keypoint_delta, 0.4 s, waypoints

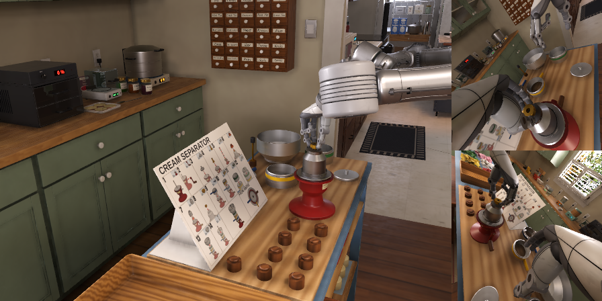R 384 412 1413, 0 100 0, -97 0 -25, 83, tips 10 1 134, 26 100 135, 7 101 136, -11 43 71. L 265 435 1189, -1 100 -2, 39 -2 -92, 20, tips 16 -33 134, 26 -70 136, 6 -69 135, -11 -45 62. Base. Camera 679, -1 35 93, 100 2 0

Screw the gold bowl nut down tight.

R500500501505500501496500499t500499500i500500500m500500500r500500500 L499501498479499516525499490t501486496i498511497m500508497r500499499 B500500500
